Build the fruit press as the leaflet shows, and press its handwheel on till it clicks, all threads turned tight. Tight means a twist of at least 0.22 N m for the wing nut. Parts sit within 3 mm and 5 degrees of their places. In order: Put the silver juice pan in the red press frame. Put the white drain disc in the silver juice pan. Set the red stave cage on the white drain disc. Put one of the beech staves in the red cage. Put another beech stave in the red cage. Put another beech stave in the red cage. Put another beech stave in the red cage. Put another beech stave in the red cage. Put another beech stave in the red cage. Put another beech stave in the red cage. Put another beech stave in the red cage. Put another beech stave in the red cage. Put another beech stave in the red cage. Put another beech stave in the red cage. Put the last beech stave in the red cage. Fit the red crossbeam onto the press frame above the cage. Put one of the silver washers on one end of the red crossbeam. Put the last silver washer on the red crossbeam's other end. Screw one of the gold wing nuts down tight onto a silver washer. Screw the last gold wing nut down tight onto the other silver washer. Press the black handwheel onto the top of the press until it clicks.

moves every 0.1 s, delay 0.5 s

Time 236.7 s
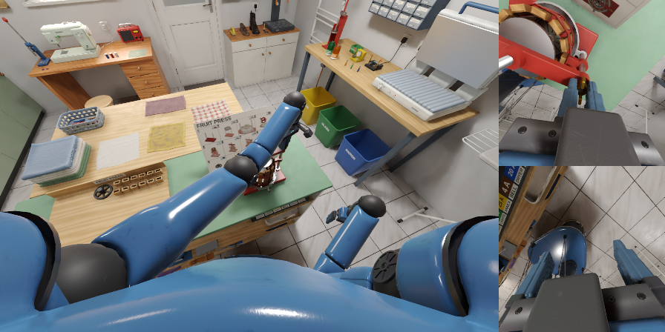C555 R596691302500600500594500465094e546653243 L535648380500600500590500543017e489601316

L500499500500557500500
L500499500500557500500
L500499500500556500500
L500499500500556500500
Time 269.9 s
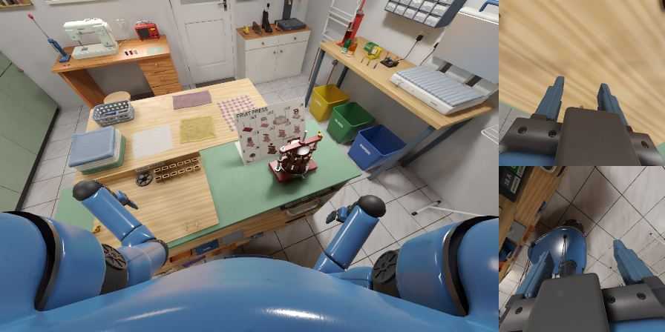C555 R597691302500600500594500465094e547653244 L358689316501600501569499572054e419648268

hold
hold
L491501496500497500500
L482501492499494499500
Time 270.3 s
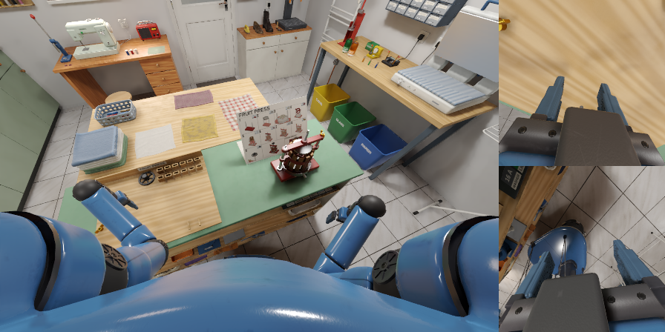C555 R596691302500600500594500465094e546653243 L358688316501600500569499572054e418648267

L472502488499491499500
L462503483499488500500
L454504479499485500500
L450506477499484501500
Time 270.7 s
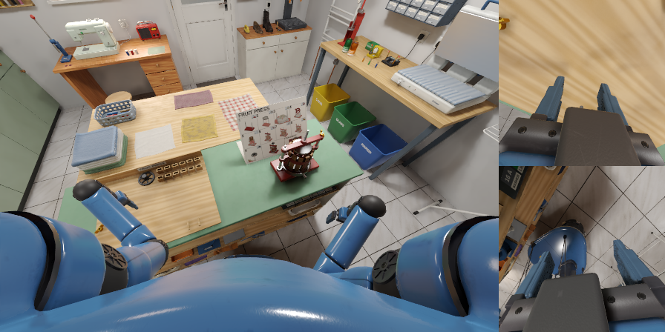C555 R596691302500600500594500465094e546653243 L356689316500600500568499574054e418648267

L454508479500485502500
L462508483501487502500
L473507488501491501500
L483505493500494501500
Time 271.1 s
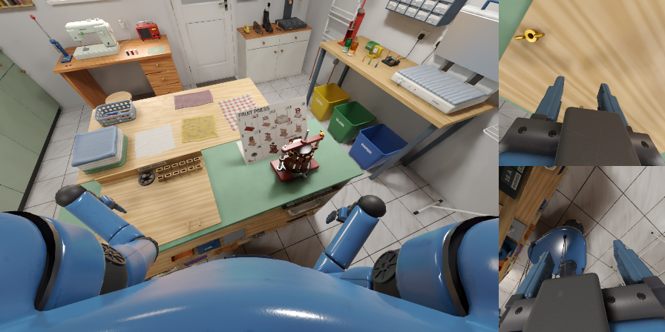C555 R596691302500600500594500465094e545653243 L340690309502600499554500584054e407644269

L492503497500497501500
hold
hold
hold
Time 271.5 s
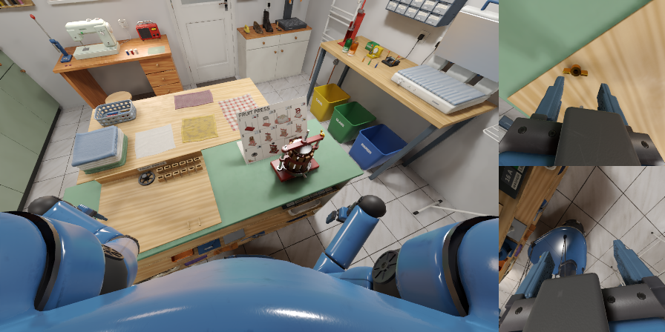C555 R596691302500600500594500465094e546653243 L324694301501600500536500593054e396639269

hold
hold
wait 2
L502507501
L503515501
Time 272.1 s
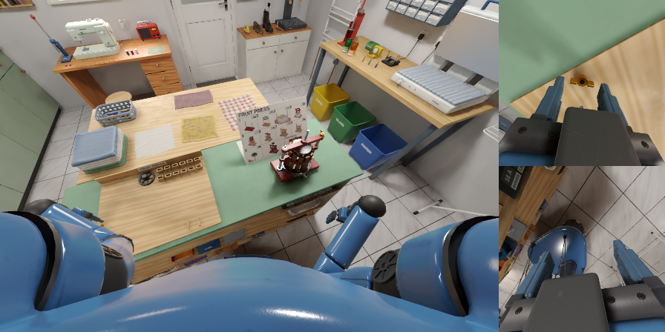C555 R596691302500600500594500465094e546653243 L321695300500600500534500594054e395638269

L502517500
L500515500
L500509500
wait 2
L500499500500500500460
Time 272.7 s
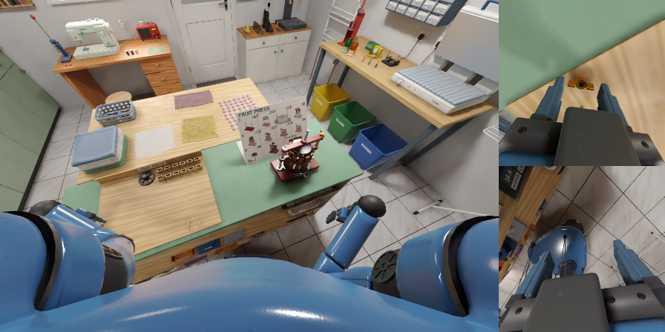C555 R596691302500600500594500465094e546653243 L322699301500600500534500594054e395638269

L500500500500500500460
L500500500500500500460
hold
L500499500500500500460
L500499500500500500460
hold
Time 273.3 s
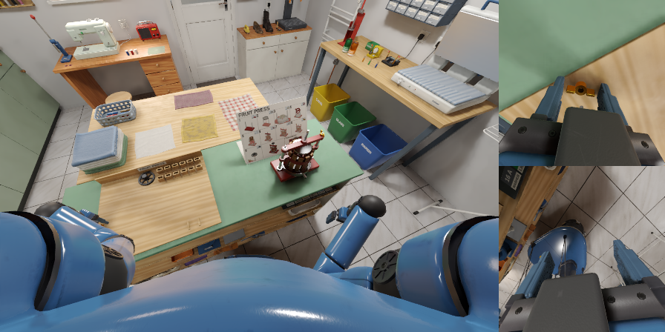C555 R596691302500600500594500465094e546653243 L322702301500600500534500594054e395638269

hold
hold
hold
hold
L501491501
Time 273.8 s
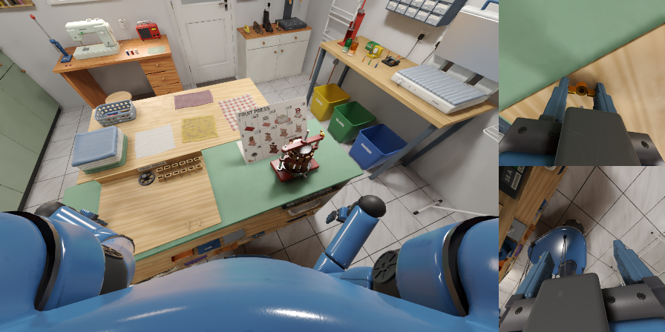C555 R596691302500600500594500465094e546653243 L322702301500600500534500594041e395638269

L504481503
L511478511500498499500
L520481520499497499500
L531485531498496499500
L540489540498496499500
L545492544499495499500
L546494545499495498500
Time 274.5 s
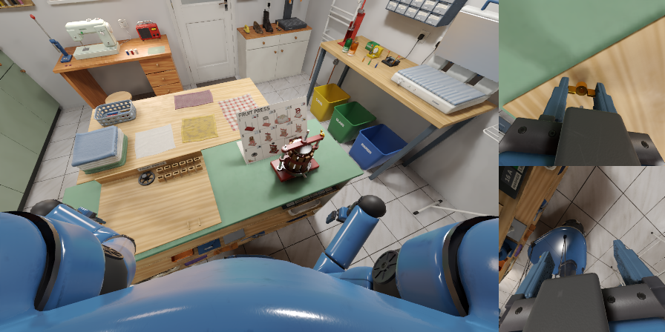C555 R596691302500600500594500465094e546653243 L324696303500600500533500594041e397639269

L546495545499496498500
L547496544499496499500
L548495542499496499500
L549494541499496499500
